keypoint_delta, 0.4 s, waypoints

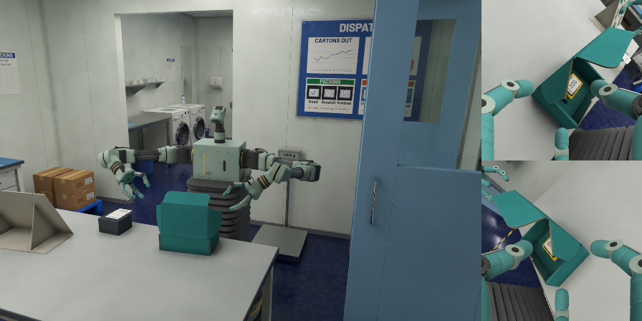R -444 569 1522, 72 55 -42, -65 75 -12, 74, tips 0 -45 146, 39 22 147, -39 23 146. L -32 580 1439, -83 56 -10, -55 -75 38, 74, tips 0 45 147, 39 -23 147, -39 -22 147. Base. Camera 1619, 0 26 97, 100 -1 0

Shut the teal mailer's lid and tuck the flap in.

R515514481504499505499507506i500500499m500500500 L488503485501503502503504507t500500500i500500500m499500500 B500500500
